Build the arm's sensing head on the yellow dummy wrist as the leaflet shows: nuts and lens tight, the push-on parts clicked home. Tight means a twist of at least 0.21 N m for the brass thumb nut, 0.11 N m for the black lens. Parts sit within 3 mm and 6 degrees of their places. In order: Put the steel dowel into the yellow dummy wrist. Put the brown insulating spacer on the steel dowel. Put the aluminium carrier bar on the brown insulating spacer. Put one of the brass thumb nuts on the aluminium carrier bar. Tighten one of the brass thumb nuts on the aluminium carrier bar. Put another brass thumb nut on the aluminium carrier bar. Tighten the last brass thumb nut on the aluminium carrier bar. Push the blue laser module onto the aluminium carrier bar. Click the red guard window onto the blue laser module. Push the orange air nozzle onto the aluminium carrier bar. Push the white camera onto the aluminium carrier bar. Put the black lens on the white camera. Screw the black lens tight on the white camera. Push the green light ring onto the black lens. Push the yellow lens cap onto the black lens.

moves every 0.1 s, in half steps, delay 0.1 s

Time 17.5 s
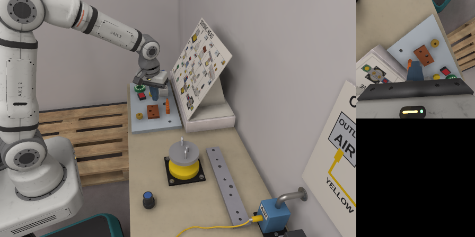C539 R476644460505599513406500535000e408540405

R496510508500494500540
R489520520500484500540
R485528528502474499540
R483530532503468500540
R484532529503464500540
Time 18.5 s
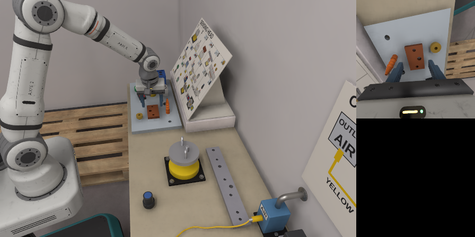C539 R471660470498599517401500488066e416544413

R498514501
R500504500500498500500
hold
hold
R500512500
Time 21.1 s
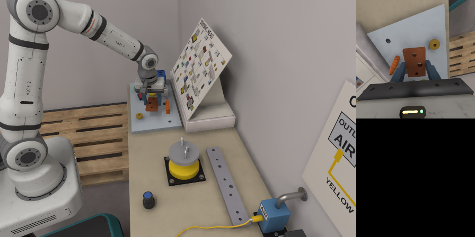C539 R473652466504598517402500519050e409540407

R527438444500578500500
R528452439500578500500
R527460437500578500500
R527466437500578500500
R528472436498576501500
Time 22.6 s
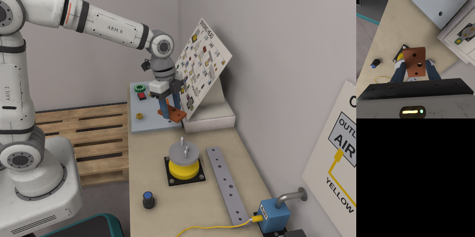C539 R495630413511599488573500568050e407538393

R532516414497572500500
R531526419498564501500
R521530443500544500500
R511528470499524498500
R503514490499510498500
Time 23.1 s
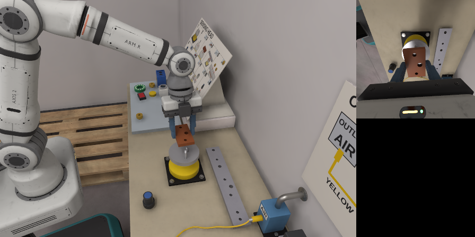C539 R503635394503599484598501521050e416540391

hold
R500500500500500500500
hold
hold
R500504500
R498510501
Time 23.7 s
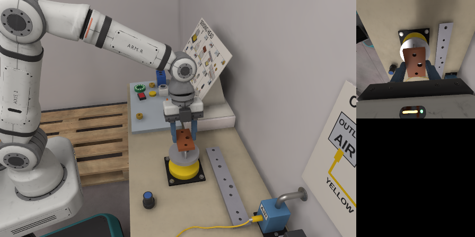C539 R503637393503598483599500516050e418541391

R498514501
R500514500
R500512500
R500508500
hold
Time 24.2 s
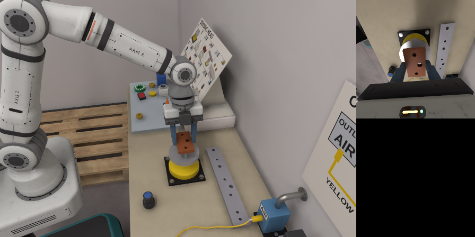C539 R503641393503598483599500517050e419541391

R500500500
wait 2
R500506500
R500514500
R500524500
R500528500
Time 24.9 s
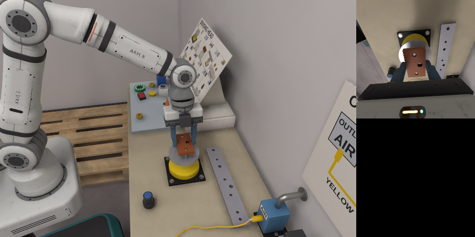C539 R503643393503598483599500517050e420542391

R500526500
R500520500
R500512500
R500508500
hold
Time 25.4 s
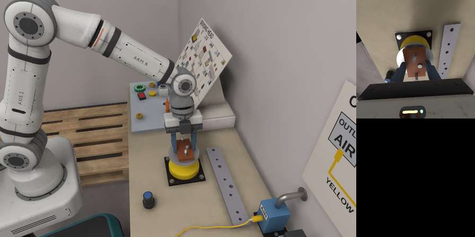C539 R503649393503598483599500517050e423543391

hold
R500500500500500500510
hold
R500498500
hold
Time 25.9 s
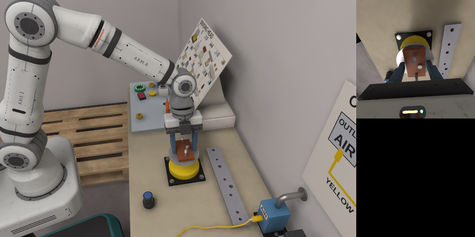C539 R503649393503598483599500517060e423543391

hold
hold
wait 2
R498492501
R500482503500500500507
R500464503502500499500
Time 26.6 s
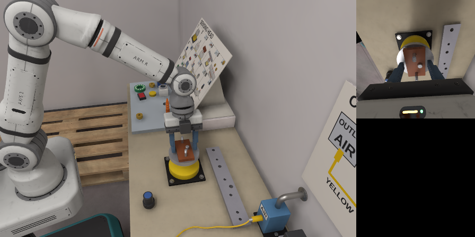C539 R503647393503598483599500516060e422543391

R506446501503500498500
R526434492507500495500
R551440481508500494500
R571478469509500496500
R581522462510498498500
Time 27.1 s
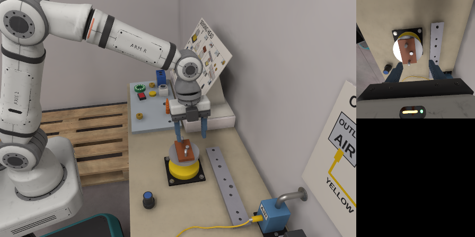C539 R511634391506599488599496516067e420542390

R580552461509498499500
R571566462507500500500
R561576469507500503500
R555582471506500505500
R544582476506500505500
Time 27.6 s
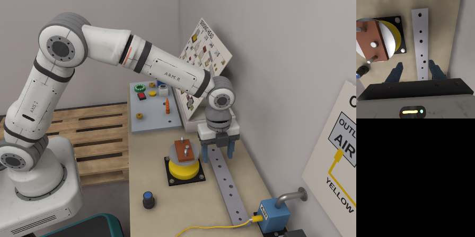C539 R530650382504600496599496517067e440553385

R532578483506500505500
R517560490503500505500
R507538495
R502516499
hold
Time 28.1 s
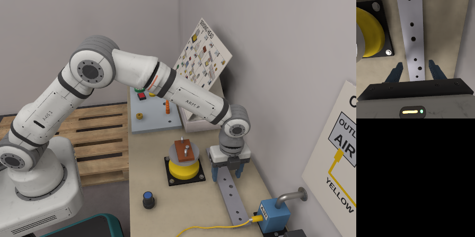C539 R536666378500600499599500517067e453564382

R500500500
hold
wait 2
R500506500
R501514502501500502500
R501522502
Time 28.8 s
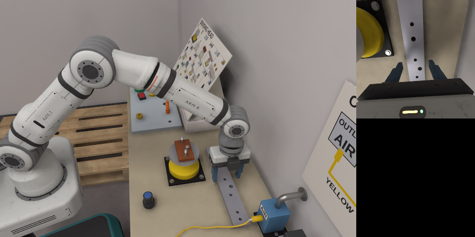C539 R536667378500600499599500517067e454565382

R500522500
R497516500
R500512500502500499460
R500508500500500500460
R500506500500500500460
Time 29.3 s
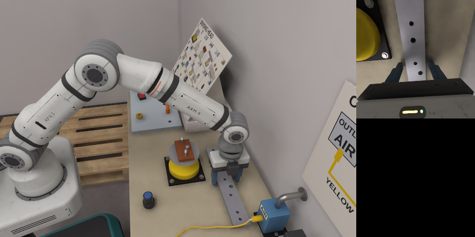C539 R536672379500600500599500517067e456567382

hold
R500500500500500500460
R500500500500500500460
R500500500499500498490
R500500500500500500490
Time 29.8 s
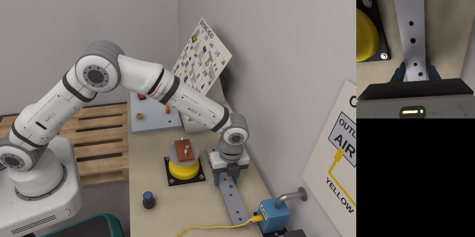C539 R536672379500600500599500517050e456567382

R500500500500500500490
hold
hold
R499494506
R498486511
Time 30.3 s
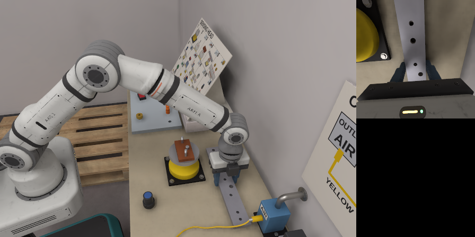C539 R536672379500600500599500517050e456567382

R495464521
R488442528
R476416532
R465402534
R454396535
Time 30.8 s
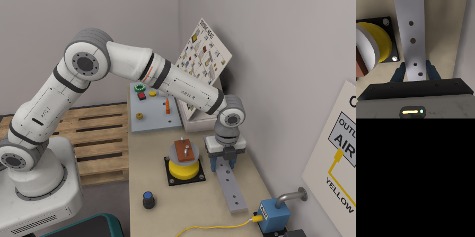C539 R533659385500600500599500517050e450561385

R447402532
R440406533
R434410532
R424418531
R419436530
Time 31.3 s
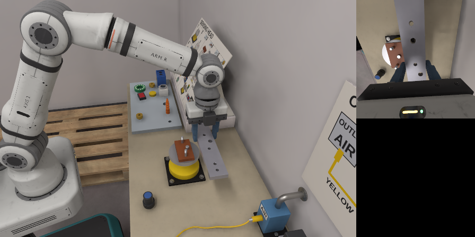C539 R515632395500600500599500517050e426545388

R426484527
R440528523
R466544511
R488532504
R497516500
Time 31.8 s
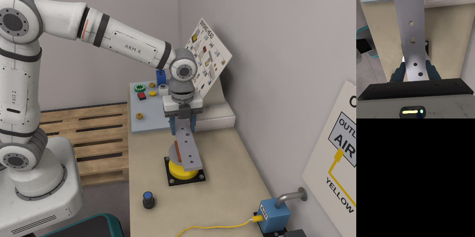C539 R502637400500600500599500517050e417541389

hold
hold
hold
R500502500
R500508500
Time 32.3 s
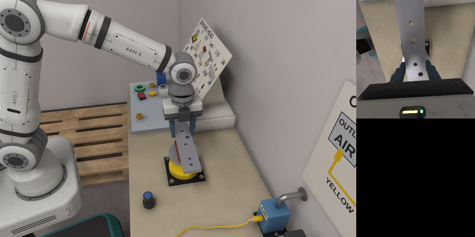C539 R502638400500600500599500517050e418541389

R500512500
R500512500
R498508501
R498504501
R499500498
